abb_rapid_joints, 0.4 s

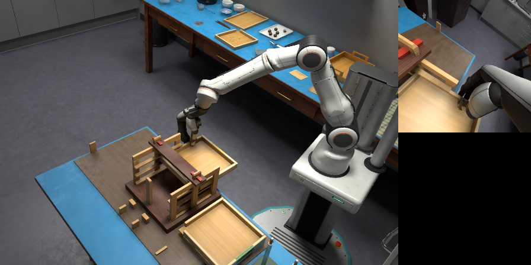R joints 65 27 103 -26 39 40, 312 -540 126, 12 29 -95, -18 -93 -31, 7, tips 22 52 176, 33 80 177, 10 80 177, -14 58 83, -29 54 77. Torso joints 580. Base. Camera 1330 203 1255, -63 -43 -65, -61 79 7
MoveAbsJ [65.0,26.8,103.3,-26.3,39.1,39.8], vmax, fine, tool0;
g_MoveTo 6.7;
Set_thumb [22.1,52.1,175.5];
Set_index [32.5,79.8,177.2];
Set_middle [9.7,80.3,176.8];
Set_ring [-13.7,57.8,83.4];
Set_little [-29.0,53.8,77.0];
Set_torso [580.1];
Set_base [0.0,0.0,0.0];

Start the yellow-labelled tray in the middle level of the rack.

MoveAbsJ [64.3,27.6,102.2,-26.0,39.2,40.2], vmax, fine, tool0;
g_MoveTo 0.0;
Set_thumb [25.5,84.8,160.7];
Set_index [30.1,64.1,170.8];
Set_middle [8.0,63.9,168.8];
Set_ring [-13.9,58.1,82.6];
Set_little [-28.3,54.3,76.8];
Set_base [0.0,-0.1,0.0];
